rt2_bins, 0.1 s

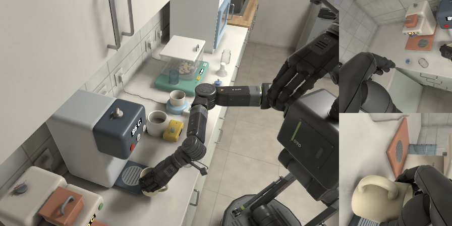R 648 -185 1006, 43 -55 -72, 78 62 -1, 70, tips 16 6 125, 21 91 126, 4 92 125, -13 89 122, -27 88 109. L 369 38 1517, 0 0 -100, -100 0 0, 96, tips 15 12 123, 21 -106 124, 4 -106 125, -13 -107 122, -28 -104 102. Camera 808 333 1878, -30 -66 -69, -91 41 0

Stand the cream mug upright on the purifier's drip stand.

0 133 113 128 128 128 118 107 128 128 128 128 128 128 128 128 128 128 128 128 128 128 128 128 128 128 128 128 128 0 128 128 128 128 128 128 128 128 128 128 128 128 128 128 128
